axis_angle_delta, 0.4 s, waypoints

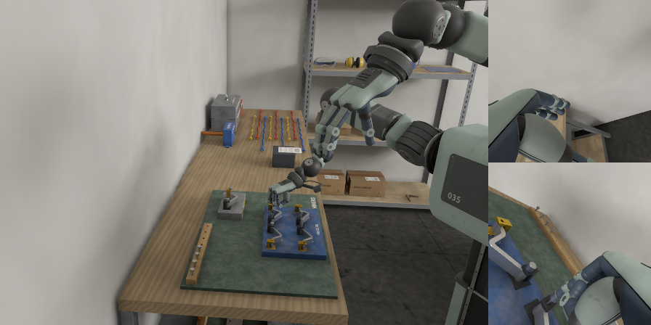R 332 -541 944, 35 5 -94, 93 -9 34, 0, tips 18 37 67, 15 41 105, 5 37 63, -8 34 56. L 566 60 1415, 0 0 -100, -100 0 0, 81, tips 13 10 103, 18 -89 104, 3 -89 105, -11 -90 102. Base. Camera 951 508 1613, -40 -84 -38, -90 43 2

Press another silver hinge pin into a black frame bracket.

right position: -0.2 0.0 -1.3; rotation: 0.17 0.98 -0.06 0.7; thumb: 0.0 0.0 0.0; index: 0.0 0.0 0.1; middle: 0.0 0.0 0.0; ring: 0.0 0.0 0.0
left position: 0.1 -0.1 0.0; rotation: 0.93 0.36 -0.02 0.1
base: 0.0 0.0 0.0
